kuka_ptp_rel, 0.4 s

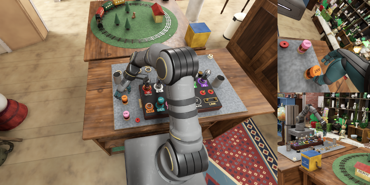R joints -3 37 10 97 33 63 -128, 420 166 96, 0 0 -100, -50 87 0, 46, tips 12 10 104, 17 68 106, 3 68 105. Torso joints 520. Base. Head -9 56. Camera 10 148 725, 55 -8 -83, -15 -99 0

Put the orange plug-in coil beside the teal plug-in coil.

PTP_REL {A1 -1.23, A2 3.96, A3 -1.47, A4 -0.46, A5 1.45, A6 -2.69, A7 -2.79}
GRIP(37.6)
SET_thumb({thumb_x -0.1, thumb_y 4.9, thumb_z 0.0})
SET_index({index_x 0.0, index_y -4.9, index_z 0.0})
SET_middle({middle_x 0.0, middle_y -4.3, middle_z -0.2})
